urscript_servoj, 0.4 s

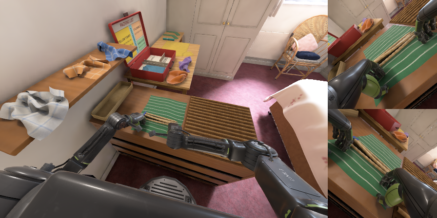R joints 51 15 -91 105 11 -85 91, 404 43 705, 4 6 -100, 100 5 4, 26, tips 15 28 123, 21 68 125, 4 71 125, -12 67 122, -27 69 109. L joints -1 34 -13 115 29 -64 13, 427 235 705, 3 -6 -100, -97 23 -4, 27, tips 15 -28 124, 21 -69 125, 4 -70 125, -12 -67 122, -28 -69 109. Torso joints 351. Base. Head 12 50. Camera 96 17 1315, 63 13 -77, 21 -98 0
servoj([0.8864, 0.2608, -1.5895, 1.8317, 0.1971, -1.4913, 1.5836]) # right
rq_move(185) # right
set_thumb([0.015, 0.028, 0.123]) # right
set_index([0.021, 0.068, 0.125]) # right
set_middle([0.004, 0.071, 0.125]) # right
set_ring([-0.012, 0.067, 0.122]) # right
set_little([-0.027, 0.069, 0.109]) # right
servoj([-0.0090, 0.5990, -0.2242, 2.0107, 0.5027, -1.1241, 0.2220]) # left
rq_move(184) # left
set_thumb([0.015, -0.028, 0.124]) # left
set_index([0.021, -0.069, 0.125]) # left
set_middle([0.004, -0.070, 0.125]) # left
set_ring([-0.012, -0.067, 0.122]) # left
set_little([-0.028, -0.069, 0.109]) # left
set_torso([0.351])
set_base([0.000, 0.000, 0.0000])
set_head([0.2083, 0.8722])

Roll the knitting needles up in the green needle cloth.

servoj([0.9017, 0.2590, -1.5995, 1.8182, 0.2071, -1.4779, 1.5905]) # right
rq_move(199) # right
set_thumb([0.015, 0.030, 0.125]) # right
set_index([0.021, 0.065, 0.125]) # right
set_middle([0.004, 0.066, 0.125]) # right
set_ring([-0.012, 0.065, 0.122]) # right
set_little([-0.027, 0.067, 0.109]) # right
servoj([0.0071, 0.5903, -0.2323, 1.9954, 0.4997, -1.1234, 0.2190]) # left
rq_move(229) # left
set_thumb([0.016, -0.043, 0.119]) # left
set_index([0.021, -0.061, 0.123]) # left
set_middle([0.004, -0.064, 0.123]) # left
set_ring([-0.012, -0.064, 0.122]) # left
set_little([-0.028, -0.066, 0.109]) # left
set_base([0.000, 0.000, 0.0001])
set_head([0.2061, 0.8725])
